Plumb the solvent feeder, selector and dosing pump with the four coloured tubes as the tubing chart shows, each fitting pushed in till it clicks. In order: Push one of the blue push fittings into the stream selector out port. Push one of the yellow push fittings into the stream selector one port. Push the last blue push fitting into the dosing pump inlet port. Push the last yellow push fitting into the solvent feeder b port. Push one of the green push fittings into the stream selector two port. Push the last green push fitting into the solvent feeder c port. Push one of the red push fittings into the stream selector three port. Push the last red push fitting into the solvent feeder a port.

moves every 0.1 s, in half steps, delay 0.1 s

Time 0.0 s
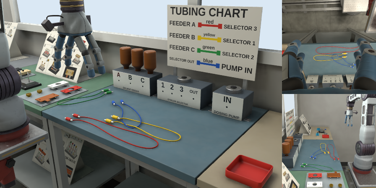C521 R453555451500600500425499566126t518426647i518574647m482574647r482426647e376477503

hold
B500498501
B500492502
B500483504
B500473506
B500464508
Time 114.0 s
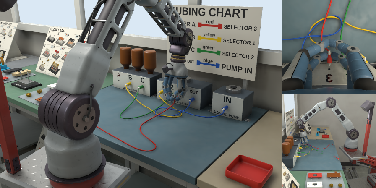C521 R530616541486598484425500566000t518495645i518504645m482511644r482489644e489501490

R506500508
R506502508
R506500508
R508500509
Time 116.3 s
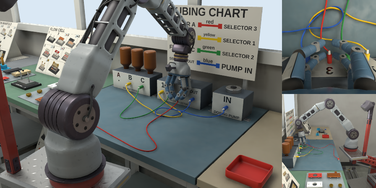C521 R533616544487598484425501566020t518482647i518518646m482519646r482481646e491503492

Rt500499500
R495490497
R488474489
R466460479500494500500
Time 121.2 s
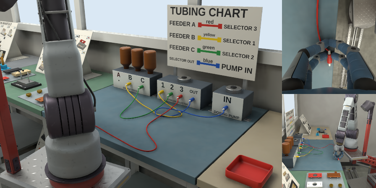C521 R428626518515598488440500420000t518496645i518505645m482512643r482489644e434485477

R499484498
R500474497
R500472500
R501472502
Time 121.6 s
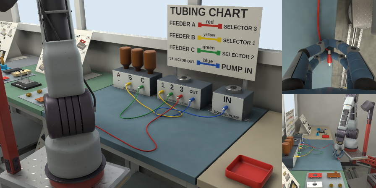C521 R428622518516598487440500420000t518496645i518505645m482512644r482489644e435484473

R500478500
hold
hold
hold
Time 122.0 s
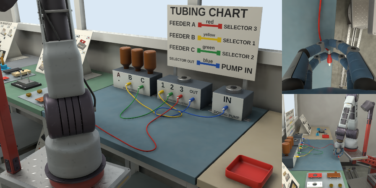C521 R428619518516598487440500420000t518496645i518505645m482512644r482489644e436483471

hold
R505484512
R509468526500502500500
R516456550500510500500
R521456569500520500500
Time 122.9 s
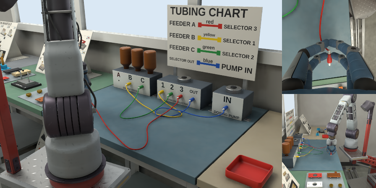C521 R435608542511598483418499443000t518496645i518505645m482512644r482489644e440486481

R532504604502562499500
R532506604500562500500
R532506604500562500500
R534506602500562500500
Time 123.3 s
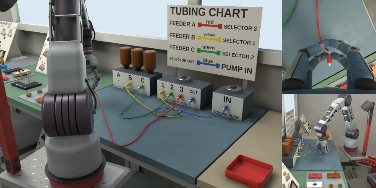C521 R441609563503598479401500484000t518496645i518505645m482511644r482489644e443495497

R532506601503564500500
R534508599503562500500
R537512600502562499500
R538516598502562499500
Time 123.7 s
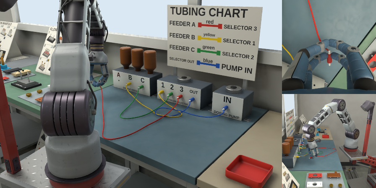C521 R448611583495598480404500528000t518496645i518505645m482511644r482489644e449507511

R539520590502558499500
R537522578501552502500
R533522561501540502500
R523516540503530500500
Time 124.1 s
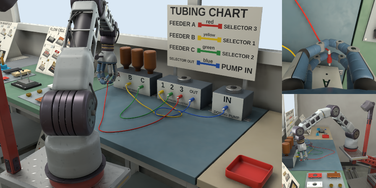C521 R455615600488598483420500560000t518496645i518505645m482511644r482489644e454520522

R514508520502516499500
hold
R500502500
hold
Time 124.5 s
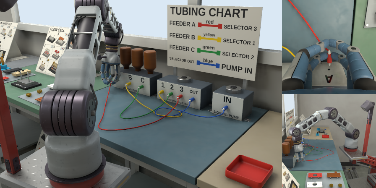C521 R457616602487598485425500566000t518496645i518505645m482511644r482489644e456522524

hold
hold
R507500505
R513500510501500502500
R515500511
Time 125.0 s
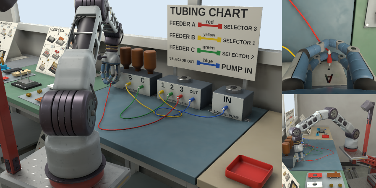C521 R458616603487598485425500566000t518496645i518505645m482511644r482489644e456523524

R509498508
R506500508
R506500508
R508500509
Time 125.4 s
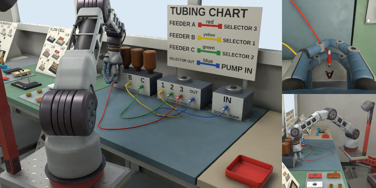C521 R460616605487598485425499566000t518496645i518505645m482511644r482489644e457524525

R509500508
R509500511r500533480
R510500512
R510500512
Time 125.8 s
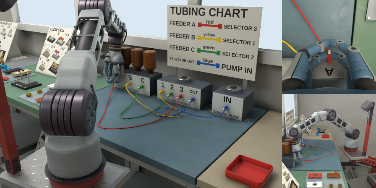C521 R461616606486598485425500566000t518496645i518505645m482511644r482489645e458526527

R513500512
hold
hold
R501500502
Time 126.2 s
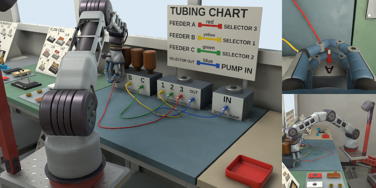C521 R462616607486598485425500566000t518496645i518505645m482511644r482489645e458527527

R496500495
hold
hold
hold
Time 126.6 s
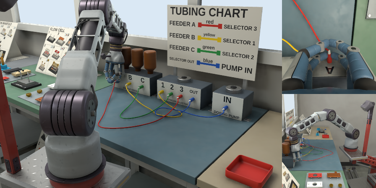C521 R462616607487598485425499566000t518496645i518505645m482511644r482489645e458526526

Rt500520488i500470480m500471483r500530482
Rt500506495i500487491m500485493r500516492
Rt500491501i500507500m500502501r500498500
Rt500485502i500515502m500509502r500491502
Rm500509502r500490502
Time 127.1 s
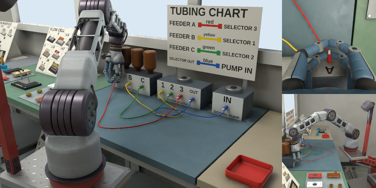C521 R461616607487598485425499566006t518488645i518510645m482514645r482486645e458526526

R499500498m500508502r500491502
Rm500503501r500497501
hold
R497492497502500499500m500499500r500501500
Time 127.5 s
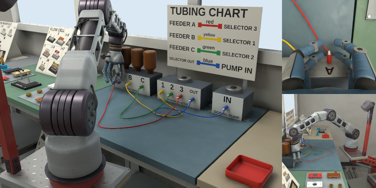C521 R461616607487598485425499566023t518480647i518519647m482521647r482479647e458526526

R491476492503500495500
R480454480505500493500
R471438469506498492500
R464426457508498494500t500497500i500503500m500503500r500498500
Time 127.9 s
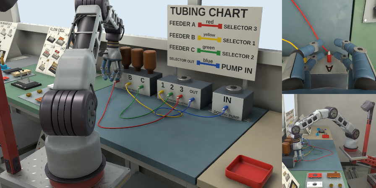C521 R458608603490599489425500566023t518480647i518520647m482520647r482479647e455517521

R456422451506500495500t500494500i500507500m500506500r500494500
R453420448506500495500t500491500i500510500m500510500r500491500
R451418447506500495500t500489500i500511500m500511500r500489500
R455420449508500494500t500489500i500512500m500512500r500489500
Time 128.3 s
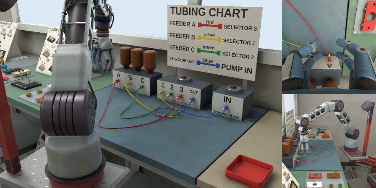C521 R449592593494600494424500565042t518471647i518529647m482529647r482471647e449502506

R460428453508500494500t500491500i500509500m500509500r500491500
R467442460505500493500
R474458472505500493500
R484476484
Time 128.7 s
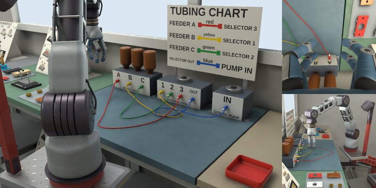C521 R442580585499600499424500565059t518462647i518537647m482537647r482463647e445493494

R494488492502500499500
R499498498
hold
hold
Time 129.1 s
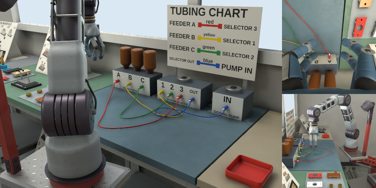C521 R441579584500600500424500565059t518462647i518537647m482537647r482463647e445492493

hold
hold
hold
hold
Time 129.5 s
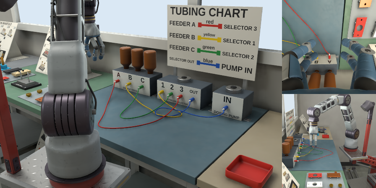C521 R441579584500600499424500565059t518462647i518537647m482537647r482463647e445492493

hold
hold
hold
hold
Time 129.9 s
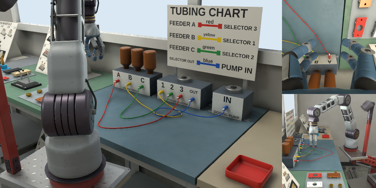C521 R441579584500600499424500565059t518462647i518537647m482537647r482463647e445492493

done
